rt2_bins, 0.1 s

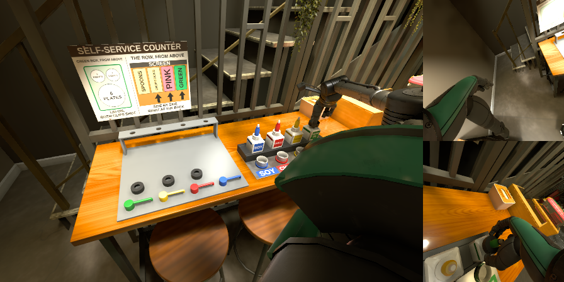R 236 -875 118, -1 0 -100, 25 -97 0, 43, tips 14 17 124, 24 74 126, 7 75 125, -10 40 65, -21 39 59. L 324 375 537, 0 0 -100, -100 0 0, 96, tips 15 12 123, 21 -106 124, 4 -106 125, -13 -107 122, -28 -104 102. Base. Head -45 36. Camera 66 -62 522, 57 -57 -59, -71 -71 1

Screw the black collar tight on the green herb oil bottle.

0 128 128 127 128 129 155 169 128 129 128 128 128 128 128 128 128 128 128 128 128 128 128 128 128 128 128 128 128 0 128 128 128 128 128 128 128 128 128 128 128 128 128 128 128 128 128 128 128 128
